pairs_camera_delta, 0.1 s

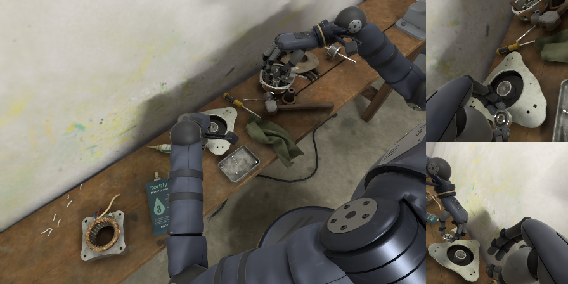R 164 -192 797, -43 64 64, -90 -28 -33, 10, tips 15 34 125, 24 60 126, 7 59 126, -10 40 66, -22 39 60. L -27 -6 860, 3 49 87, -10 87 -49, 25, tips 15 -26 124, 23 -65 126, 6 -66 125, -10 -42 56, -22 -41 51. Base. Camera 783, -3 -53 -85

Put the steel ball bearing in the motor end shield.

R: position x=+0 y=+0 z=+0 grip=+1 thumb thumb_x=+0 thumb_y=-1 thumb_z=+0 index index_x=-1 index_y=+0 index_z=+0 middle middle_x=+0 middle_y=+0 middle_z=+0 ring ring_x=+0 ring_y=+0 ring_z=+0 little little_x=+0 little_y=+0 little_z=+0 | L: position x=+11 y=-29 z=+17 rotation rx=+0.2 ry=-0.1 rz=+0.0 grip=-15 thumb thumb_x=+2 thumb_y=-14 thumb_z=-3 index index_x=-1 index_y=+9 index_z=-2 middle middle_x=+0 middle_y=+5 middle_z=-2 ring ring_x=+0 ring_y=-2 ring_z=-1 little little_x=+1 little_y=+1 little_z=+0 | base forward=+0 left=+0 turn_left=+0.0
